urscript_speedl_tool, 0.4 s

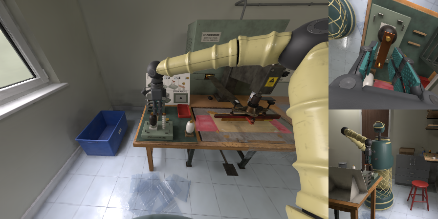R -37 374 541, 1 100 0, 3 0 100, 35. Head 3 34. Camera 571, 0 57 82, 100 0 0

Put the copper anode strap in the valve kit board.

speedl(in_tool([-0.002, 0.000, 0.026, 0.00, 0.00, 0.00]), a=5)
rq_move(176)
set_head([0.00, 0.00])
